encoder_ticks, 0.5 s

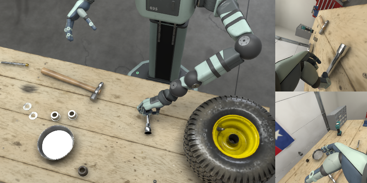R joints 170 56 63 142 79 2 86, 438 -229 389, 74 54 -41, 44 -84 -31, 81, tips 13 -10 103, 18 89 104, 3 90 105, -11 90 102. L joints 104 32 51 103 10 5 -103, 530 42 39, 32 -5 -94, -25 96 -13, 19, tips 14 -17 90, 14 -61 91, 5 -37 62, -9 -34 56. Torso joints 790. Camera 1081 174 1271, -46 -14 -88, -27 96 -2
3977,2685,2762,3661,2952,2066,3023,81,13,-10,103,18,89,104,3,90,105,-11,90,102,3228,2415,2626,3218,2162,2108,877,19,14,-17,90,14,-61,91,5,-37,62,-9,-34,56,790

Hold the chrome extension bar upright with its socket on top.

3977,2685,2762,3661,2953,2066,3023,81,13,-10,103,18,89,104,3,90,105,-11,90,102,3210,2408,2620,3208,2148,2114,867,19,14,-17,91,14,-62,91,5,-37,63,-9,-34,56,790
